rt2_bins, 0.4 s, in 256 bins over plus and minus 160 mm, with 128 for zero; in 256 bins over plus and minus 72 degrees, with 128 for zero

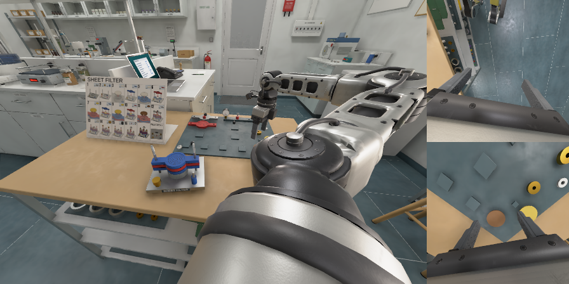R 153 -631 887, 2 0 -100, -23 -97 -1, 81. L 406 224 1171, 0 0 -100, 0 100 0, 110. Base. Head -62 36. Camera 81 -77 1212, 38 -71 -59, -88 -47 0

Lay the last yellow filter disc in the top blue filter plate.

0 92 82 110 128 129 128 67 128 128 128 128 128 128 0 128 128 128 128 128
